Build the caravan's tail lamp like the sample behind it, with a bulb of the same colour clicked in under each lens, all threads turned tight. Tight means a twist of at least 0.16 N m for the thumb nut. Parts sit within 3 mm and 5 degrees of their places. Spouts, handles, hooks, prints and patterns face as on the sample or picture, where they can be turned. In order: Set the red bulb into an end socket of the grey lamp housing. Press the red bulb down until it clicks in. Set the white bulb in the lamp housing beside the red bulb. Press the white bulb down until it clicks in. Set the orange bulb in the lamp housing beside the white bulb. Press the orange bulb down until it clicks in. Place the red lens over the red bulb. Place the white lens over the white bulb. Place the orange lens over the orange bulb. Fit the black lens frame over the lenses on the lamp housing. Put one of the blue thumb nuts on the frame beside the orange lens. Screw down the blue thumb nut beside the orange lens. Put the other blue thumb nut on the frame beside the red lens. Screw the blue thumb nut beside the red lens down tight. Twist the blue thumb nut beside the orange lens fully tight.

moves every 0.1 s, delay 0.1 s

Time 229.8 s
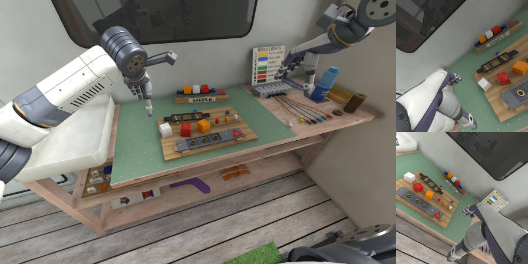C543 R571548360500600500470500595096t515488623i521606624m504606625r487607622l472604602e630523276 L458570368500600500530500405096t515512623i521394624m504394625r487393622l472396602e405551293 E483542

hold
B500499503
B500498510
B500496521
B500494533
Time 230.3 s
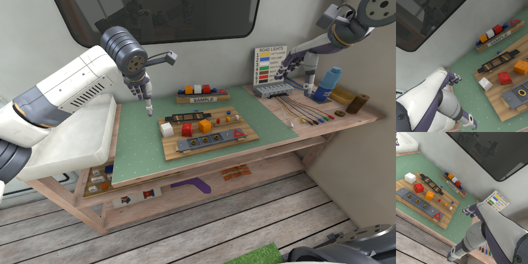C543 R571548360500600500470500595096t515488623i521606624m504606625r487607622l472604602e630523275 L458570368500600500530500405096t515512623i521394624m504394625r487393622l472396602e405551294 E483542

B500492544
B499490553
B499489561
B499487568
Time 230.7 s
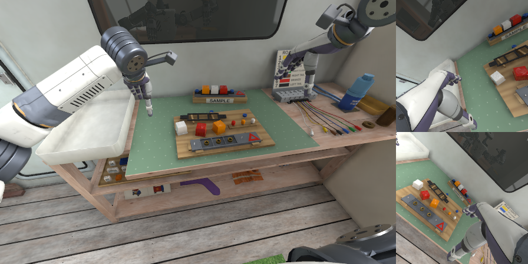C543 R571548360500600500470500595096t515488623i521606624m504606625r487607622l472604602e630523273 L458570368500600500530500405096t515512623i521394624m504394625r487393622l472396602e406551295 E483542

B498486574
B496484579
B495484583
B494484584
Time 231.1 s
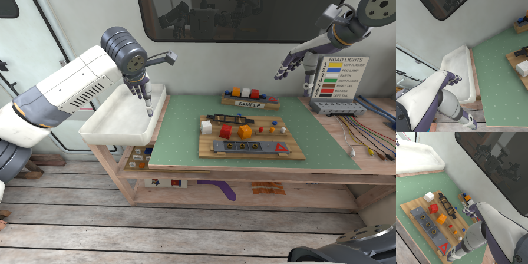C543 R571548360500600500470500595096t515488623i521606624m504606625r487607622l472604602e630523272 L458570368500600500530500405096t515512623i521394624m504394625r487393622l472396602e406551296 E483542

B494485584
B493485583
B492486581
B492487576
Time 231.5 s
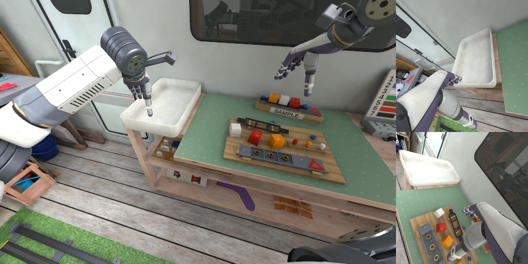C543 R571548360500600500470500595096t515488623i521606624m504606625r487607622l472604602e630523272 L458570368500600500530500405096t515512623i521394624m504394625r487393622l472396602e406551296 E483542

B492489570
B492491562
B493492554
B494494546
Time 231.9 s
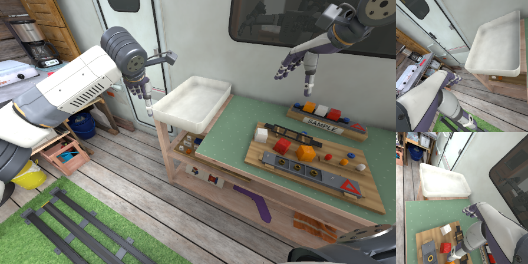C543 R571548360500600500470500595096t515488623i521606624m504606625r487607622l472604602e630523274 L458570368500600500530500405096t515512623i521394624m504394625r487393622l472396602e406551296 E483542

B495496536
B497497525
B499498514
hold
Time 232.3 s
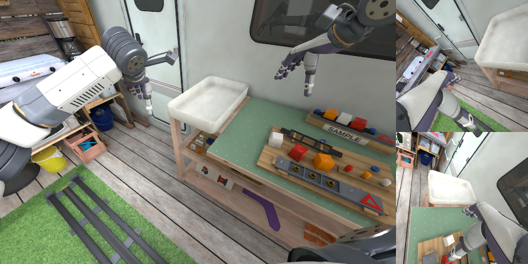C543 R571548360500600500470500595096t515488623i521606624m504606625r487607622l472604602e630523276 L458570368500600500530500405096t515512623i521394624m504394625r487393622l472396602e405551294 E483542

hold
hold
hold
hold
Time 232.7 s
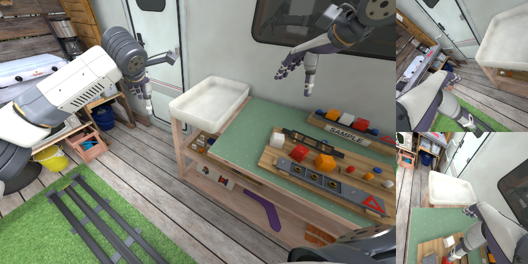C543 R571548360500600500470500595096t515488623i521606624m504606625r487607622l472604602e630523276 L458570368500600500530500405096t515512623i521394624m504394625r487393622l472396602e405551293 E483542

hold
E498500
E482498
E452496
E417493
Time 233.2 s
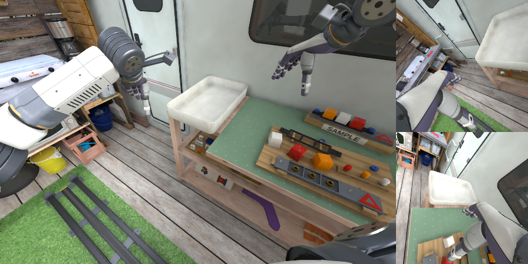C542 R567548362500600500467500595096t515488623i521606624m504606625r487607622l472604602e628523280 L453570366500600500533500405096t515512623i521394624m504394625r487393622l472396602e403551290 E481542

E389490
E377489
E383489
E409492
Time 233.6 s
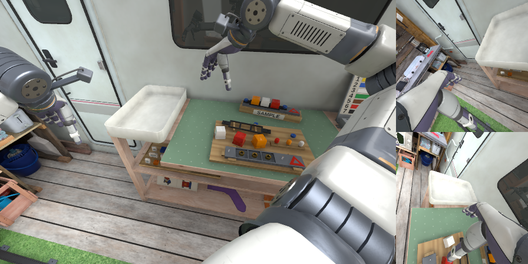C540 R506548377500600500431500572096t515488623i521606624m504606625r487607622l472604602e596524328 L401571333500600500569500428096t515512623i521394624m504394625r487393622l472396602e387552243 E456540

E444495
hold
hold
hold
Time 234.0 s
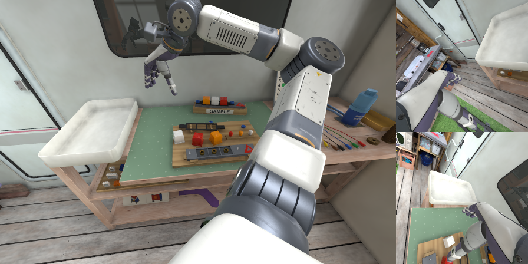C539 R469549373500600500415500553096t515488623i521606624m504606625r487607622l472604602e568525348 L378571305500600500585500447096t515512623i521394624m504394625r487393622l472396602e387553214 E442539

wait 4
Rr500497501
Ri501500500m501500500r500476499l501488505
Ri502500500m502500500r501442481l504457504
Ri502500500r502441455l507438480
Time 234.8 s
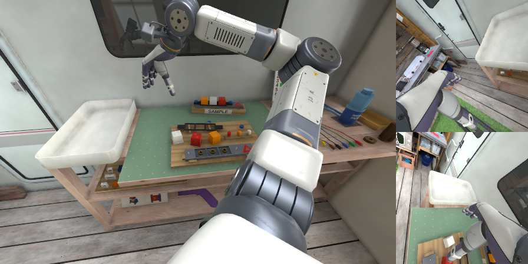C539 R468549373500600500415500552096t515488623i521606624m504606625r487598623l472601604e568525349 L378571304500600500585500448096t515512623i521394624m504394625r487393622l472396602e387553214 E441539

Rr502464451l505452456
Rr501490469l502480458
Rl501498479
Rl500501493
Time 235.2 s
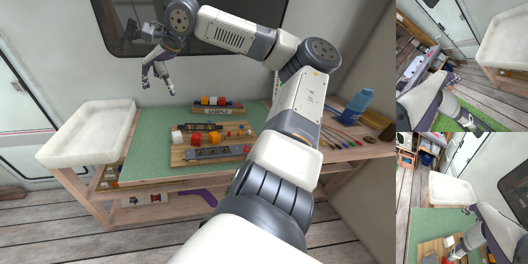C539 R468549373500600500415500552096t515488623i523606624m506606625r489540572l478538568e568525349 L378571304500600500585500448096t515512623i521394624m504394625r487393622l472396602e387553214 E441539

Rt500508501i500489501m500492500r501501495l501501496
R502502501500501500500t500512501i500485501m500488500
R504504502t500514501i501487500m500488500
R508507504500503500500t500512500i501489500m500488500
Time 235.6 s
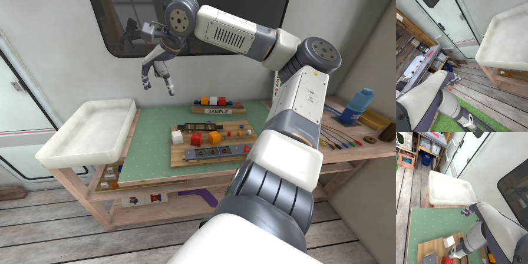C539 R468549373500600500415500552092t515493624i523598626m506602625r490540568l479539560e568525349 L378571304500600500585500448096t515512623i521394624m504394625r487393622l472396602e387553214 E441539

R513510505500504500500t500513500i500488500m500488500
R518514507500506500500t500513500i500488500m500488500
R520515508500507500500t500512500i500488500m501488500e505543508
R518515508500507500500t500510500i500495500m501488500e507533503
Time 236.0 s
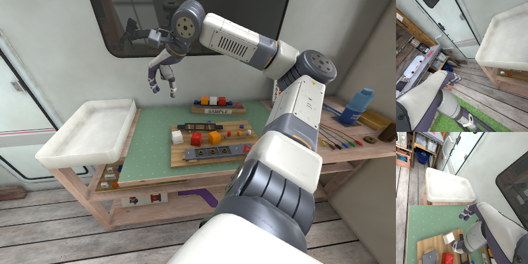C539 R473553375500600500418500557055t515511624i524580625m506584625r490540566l479539560e570534350 L378571304500600500585500448096t515512623i521394624m504394625r487393622l472396602e387553214 E441539

R515513507500505499500t500502500i500495500m500495500
R514512506500505499500t500502500m500496500
R516512506500505499500t500499500i500499500m500499500
R524518509500508500500t501511498i499495499m500493498r500500499l500500499
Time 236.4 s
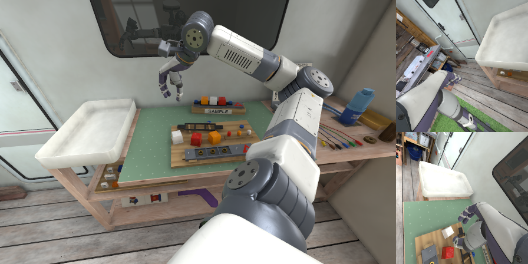C539 R479558378500600500422500563039t515519624i524572625m506574625r490540566l479539560e574540349 L378572304500600500585500448096t515512623i521394624m504394625r487393622l472396602e387553213 E441539

R533526514500511500500t500503500i500499500m500499500r499500500l500499500
R541532518500514500500t501511498i499494499m500495499r500500499l500500499
R543534519500515500500t499497501i500502501m500502501r500500501l500500501
R543535518500515500500
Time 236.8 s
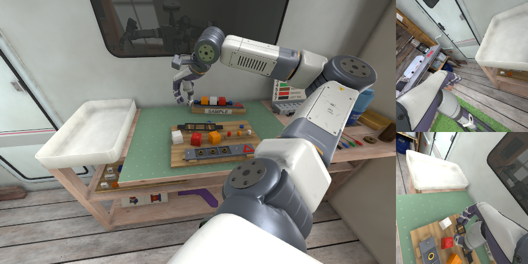C539 R490567383500600500431500573029t516525624i523569625m506570625r490540566l479539559e585531338 L378571304500600500585500448096t515512623i521394624m504394625r487393622l472396602e387553214 E441539

R543535518500515500500
R544535519501516500500t500498500
R544535519501516500500
R543536518500515500500
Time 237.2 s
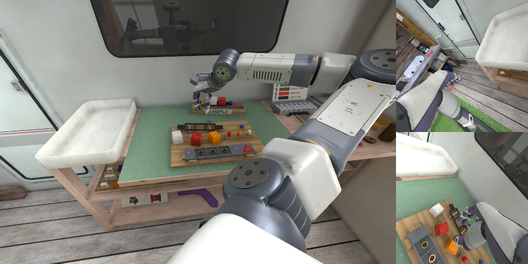C539 R507580390500600500448500585034t515522625i523571626m506571625r490540566l479539560e592526327 L378571304500600500585500448096t515512623i521394624m504394625r487393622l472396602e387553214 E441539

R543536519500515500500
R543536519500515499500
R542536519500515499500
R540536517500514499500
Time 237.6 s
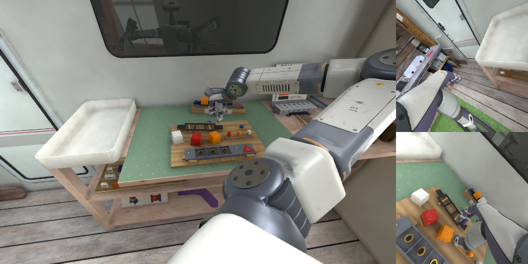C539 R524594397499600500466500594034t515522624i523571626m506571625r490540566l479539560e594524322 L378571304500600500585500448096t515512623i521394624m504394625r487393622l472396602e387553214 E441539

R537534516501513500500
R530530513501511500500
R522523510500508500500
R513516506500505499500
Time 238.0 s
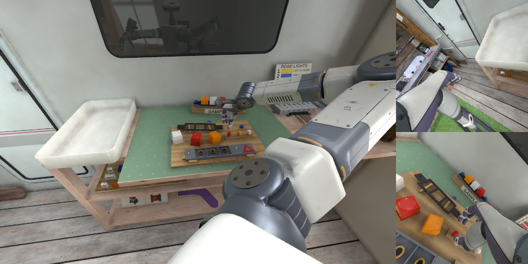C539 R538607403499600500483500598034t515522624i523571626m506571625r490540566l479539560e594525323 L378571304500600500585500448096t515512623i521394624m504394625r487393622l472396602e387553214 E441539

R508511503
R504507502
R502503501500501500500
hold
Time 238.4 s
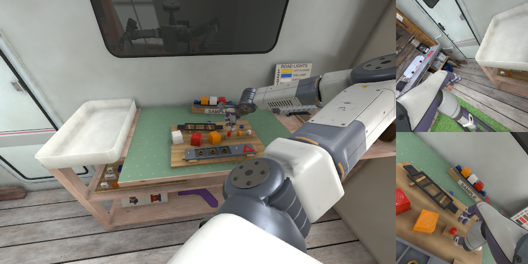C539 R542612405500600500487500599034t515522624i523571626m506571625r490540566l479539560e594527324 L378571304500600500585500448096t515512623i521394624m504394625r487393622l472396602e387553214 E441539

hold
hold
R499502500
R500505501
R500510501
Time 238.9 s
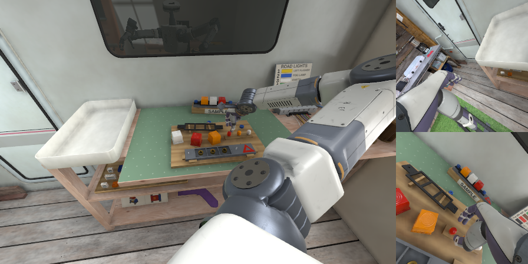C539 R542613405500600500488500599034t515522624i523571626m506571625r490540566l479539560e594527325 L378571304500600500585500448096t515512623i521394624m504394625r487393622l472396602e387553214 E441539

R500515500
R500518500
R500518500e500512506
R500515500e501510504
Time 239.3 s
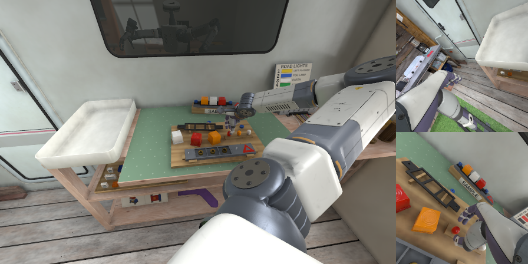C539 R542618405500600500488500599034t515522624i523571626m506571625r490540566l479539560e593529326 L378571304500600500585500448096t515512623i521394624m504394625r487393622l472396602e387553214 E441539

R500511500
R501506500
hold
hold
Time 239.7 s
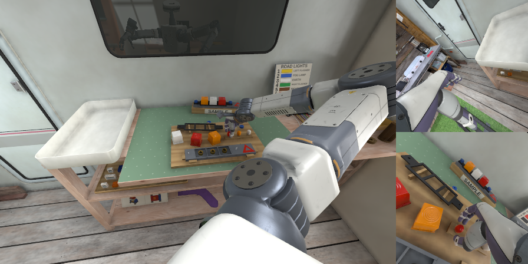C539 R542622405500600500488500599034t515522624i523571626m506571625r490540566l479539560e593532328 L378572304500600500585500448096t515512623i521394624m504394625r487393622l472396602e387553214 E441539

hold
Rt500512500i500488499m500488500
hold
Rt500510500i500493500m500494500
Rt500501500i500497500m500497500
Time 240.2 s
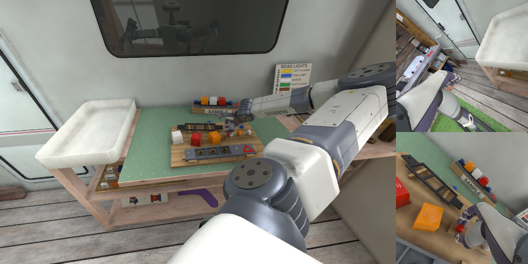C539 R542623405500600500488500599022t515528625i524565626m507565626r490540566l479539560e593532328 L378572304500600500585500448096t515512623i521394624m504394625r487393622l472396602e387553214 E441539

Rt501505498i500497499m500496498r500500499l500500499
Rt501511496i499494498m499492497r500500497l500500497
Rt502517494i499493497m499492496l501500497
Rr500500497
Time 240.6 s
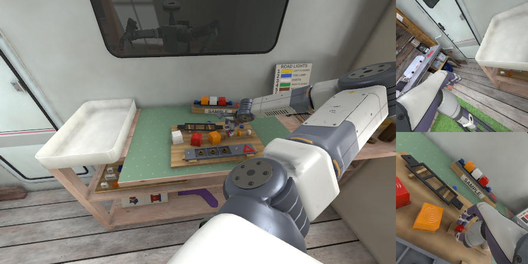C539 R542622405500600500488500599014t515531624i524560625m506561625r490540565l478539559e593532328 L378572304500600500585500448096t515512623i521394624m504394625r487393622l472396602e387553214 E441539

R500499500t501516495i499492498m500491497r500500497l501501497
R500497500r500500497
R500493500i498491497r500500497l500500498
R500488500i498492497r500500497l500500498
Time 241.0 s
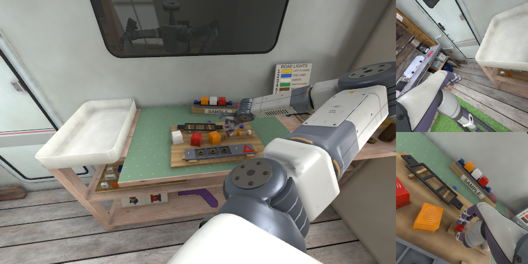C539 R542622405500600500488500599013t515532624i524560625m506560626r490540561l479540555e593532328 L378572304500600500585500448096t515512623i521394624m504394625r487393622l472396602e387553214 E441539

R499484497
R497482491r500501497l500501498
R493484481
R490488472
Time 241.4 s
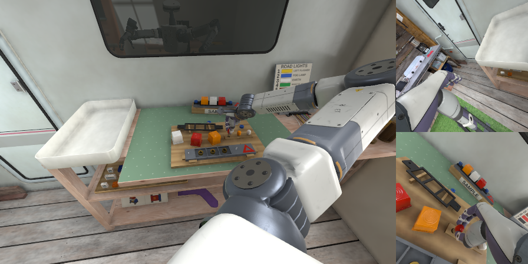C539 R542618405500600500488500599013t515532624i524560625m506560626r491540559l479540553e594529325 L378572304500600500585500448096t515512623i521394624m504394625r487393622l472396602e387553214 E441539

R487493463r499501499l500501499
R485496457
R485500458500499501500
R486504463r500502499
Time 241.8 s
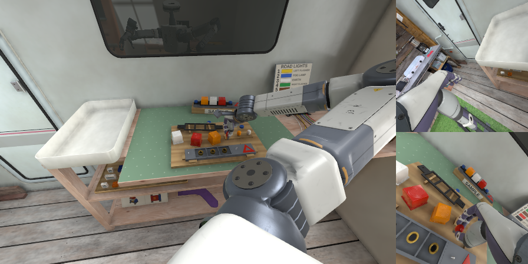C539 R537613391500600500488500599013t515532624i524560625m506560626r490541557l478542551e597527319 L378572304500600500585500448096t515512623i521394624m504394625r487393622l472396602e387553214 E441539

R490507473
R494509483
R498507492
R499505497
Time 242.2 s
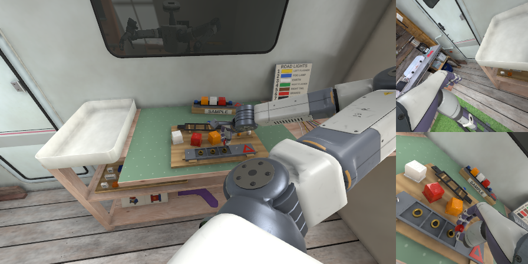C539 R533615380499600501487499599013t515532624i524560625m506560626r490543556l478542551e599527316 L378572304500600500585500448096t515512623i521394624m504394625r487393622l472396602e387553214 E441539

hold
R500501500
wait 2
R500501499
R500502498
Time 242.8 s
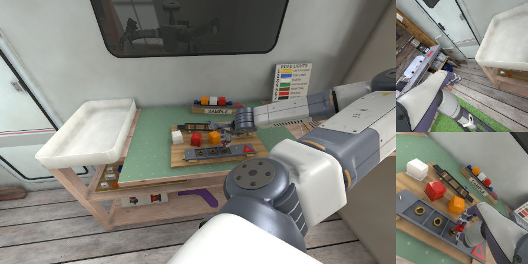C539 R533617379499600500487500599013t515532624i524560625m506560626r490543556l478542551e599528316 L378572304500600500585500448096t515512623i521394624m504394625r487393622l472396602e387553214 E441539

R500504498
R500506499
R500508500
R500507501
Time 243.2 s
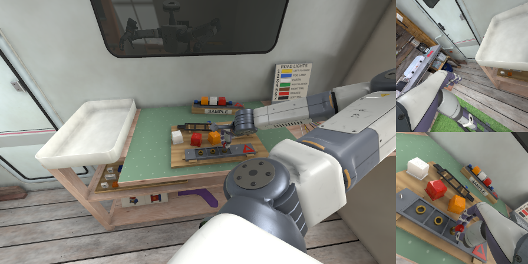C539 R533618378499600500487500599013t515532624i524560625m506560626r490543556l478542551e599529317 L378572304500600500585500448096t515512623i521394624m504394625r487393622l472396602e387553214 E441539

R499506500
R500503500
hold
R500500500
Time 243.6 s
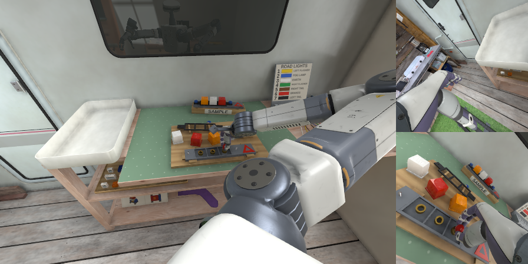C539 R532620378499600500487500599013t515532624i524560625m506560626r490543556l478542551e599530318 L378572304500600500585500448096t515512623i521394624m504394625r487393622l472396602e387553214 E441539

hold
hold
R500501500t500508498i499496499m500495498
Rt500501500i500499500m500499500
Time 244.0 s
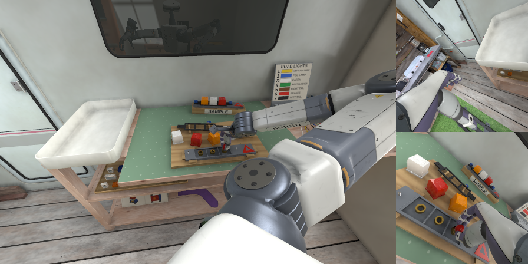C539 R533620379499600500487500599013t515532624i524560625m506560626r490543556l478542551e599530318 L378572304500600500585500448096t515512623i521394624m504394625r487393622l472396602e387553214 E441539

Rt500498500i500502500m500502500
R500498500t500496500i500504500m500504500
R500495500t500494500i500508500m500509500r500499502l500499501
R500491500t500494500i500507500m500508500r500497503l500500503
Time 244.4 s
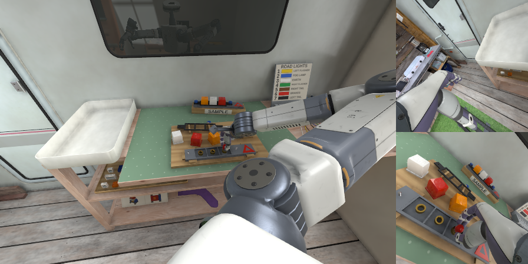C539 R532620379499600500487500599020t515528624i524563625m506563626r490543556l478542551e599530318 L378572304500600500585500448096t515512623i521394624m504394625r487393622l472396602e387553214 E441539

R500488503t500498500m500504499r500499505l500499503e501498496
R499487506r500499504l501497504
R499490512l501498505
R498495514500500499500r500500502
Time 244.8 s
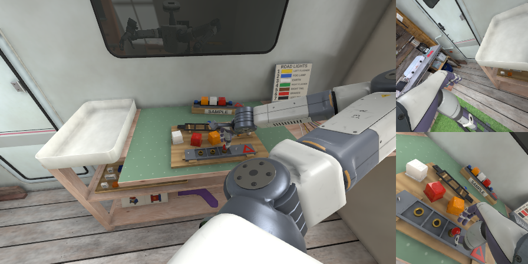C539 R532616380499600500487500599029t515525624i524569625m506569625r490541561l478540555e599529316 L378572304500600500585500448096t515512623i521394624m504394625r487393622l472396602e387553214 E441539

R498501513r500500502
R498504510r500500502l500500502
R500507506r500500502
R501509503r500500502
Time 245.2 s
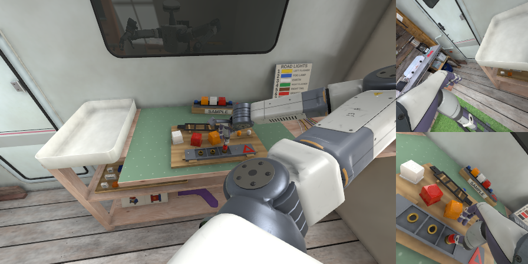C539 R532616385500600500487500599028t515525624i524569625m506569625r490541564l478539559e598529319 L378572304500600500585500448096t515512623i521394624m504394625r487393622l472396602e387553214 E441539

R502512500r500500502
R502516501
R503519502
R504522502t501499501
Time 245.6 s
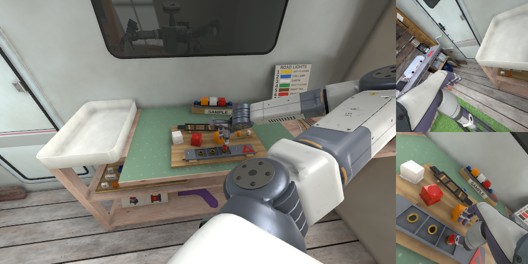C539 R532616386499600500487500599028t514525624i524569625m506569625r490541566l478539560e597530322 L378572304500600500585500448096t515512623i521394624m504394625r487393622l472396602e388553215 E441539

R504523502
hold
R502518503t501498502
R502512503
